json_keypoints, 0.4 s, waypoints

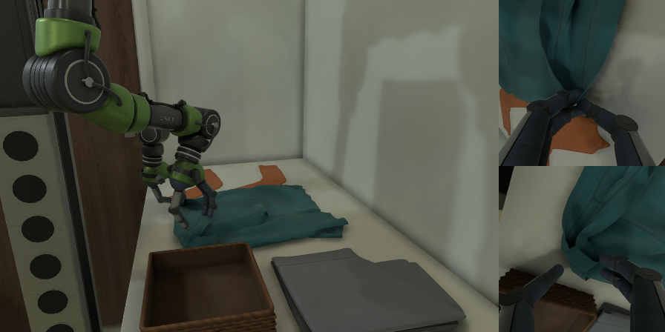R 226 -107 87, 14 1 -99, 88 47 12, 52, tips 0 -35 145, 12 34 146, -12 34 146. L 211 171 28, 51 0 -86, -86 0 -51, 0, tips 0 2 141, 12 -7 145, -12 -2 143. Base. Camera 104 -965 469, 28 92 -28, 95 -30 -3
{"right": {"points": [210.0, -107.6, 206.0, 194.6, -123.4, 82.6, 257.9, -89.6, 91.6], "thumb": [0.0, -35.3, 145.4], "index": [11.5, 34.0, 146.4], "middle": [-11.5, 34.1, 146.5]}, "left": {"points": [150.3, 171.9, 131.8, 202.4, 171.4, 23.2, 219.6, 171.5, 33.3], "thumb": [0.0, 1.7, 140.7], "index": [11.5, -6.7, 145.0], "middle": [-11.5, -2.2, 143.5]}, "base": [0.0, 0.0, 0.000]}

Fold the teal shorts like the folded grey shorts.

{"right": {"points": [235.8, -107.6, 194.2, 218.8, -134.2, 72.6, 270.8, -80.9, 76.5], "thumb": [0.0, -35.7, 145.5], "index": [11.5, 34.6, 146.4], "middle": [-11.5, 35.4, 146.5]}, "left": {"points": [150.2, 171.7, 131.8, 202.3, 171.3, 23.2, 219.5, 171.3, 33.3], "thumb": [0.0, -11.6, 133.4], "index": [11.5, 8.9, 137.3], "middle": [-11.5, 8.5, 138.0]}, "base": [0.1, -0.1, 0.000]}
